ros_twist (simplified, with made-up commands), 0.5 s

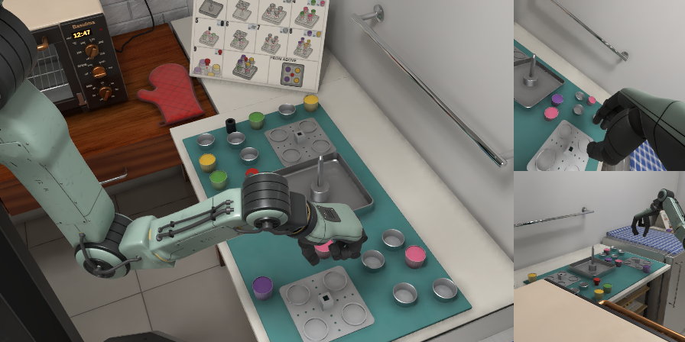R 549 -64 1002, 0 0 -100, 97 24 0, 36, tips 20 28 149, 31 83 150, 8 83 150, -13 48 80. Camera 385 -657 1866, 5 69 -72, 99 -13 -6

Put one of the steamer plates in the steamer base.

twist: {linear: {x: 0.000, y: 0.000, z: -0.102}, angular: {x: 0.00, y: 0.00, z: 0.00}}
gripper: {position: 0.036}
thumb: {thumb_x: 0.000, thumb_y: 0.000, thumb_z: 0.000}
index: {index_x: 0.000, index_y: 0.003, index_z: 0.000}
middle: {middle_x: 0.000, middle_y: 0.002, middle_z: 0.000}
ring: {ring_x: 0.000, ring_y: 0.000, ring_z: 0.000}
